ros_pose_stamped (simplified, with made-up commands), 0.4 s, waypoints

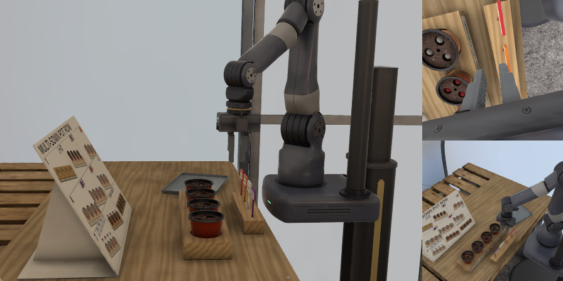R 295 197 157, 1 0 -100, -100 -8 -1, 20. Base. Camera 501 1541 447, -10 -98 -18, -100 10 2
pose: {position: {x: 0.2946, y: 0.1968, z: 0.1570}, orientation: {x: -0.734, y: 0.679, z: -0.003, w: 0.005}}
gripper: {position: 0.0203}
base: {forward: 0.0000, left: 0.0000, turn_left: 0.000}

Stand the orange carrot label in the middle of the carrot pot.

pose: {position: {x: 0.2694, y: 0.2019, z: 0.1325}, orientation: {x: -0.700, y: 0.714, z: -0.003, w: 0.001}}
base: {forward: 0.0000, left: -0.0001, turn_left: 0.000}
